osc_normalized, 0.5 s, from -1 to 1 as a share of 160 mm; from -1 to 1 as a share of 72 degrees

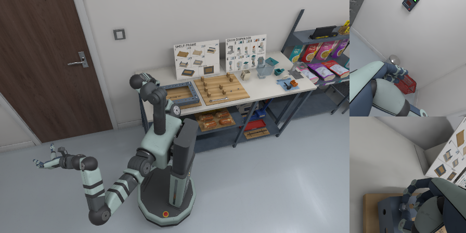R 340 -503 885, 0 0 -100, -16 -99 0, 2, tips 8 28 91, 21 47 92, 6 38 58, -8 35 53. L 463 397 1181, 93 -38 -5, -34 -88 34, 81, tips 13 10 103, 18 -89 104, 3 -89 105, -11 -90 102. Base. Camera -263 628 2081, 22 -60 -77, -92 -39 4

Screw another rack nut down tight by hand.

[0.000, 0.000, 0.000, 0.000, 0.000, 0.000, 1.00, 0.017, -0.004, -0.006, -0.010, 0.000, 0.003, 0.000, 0.000, 0.000, 0.000, 0.000, 0.000, 0.000, 0.000, 0.000, 0.000, 0.000, 0.000, -1.00, 0.000, 0.000, 0.000, 0.000, 0.000, 0.000, 0.000, 0.000, 0.000, 0.000, 0.000, 0.000, 0.000, 0.000, 0.000]
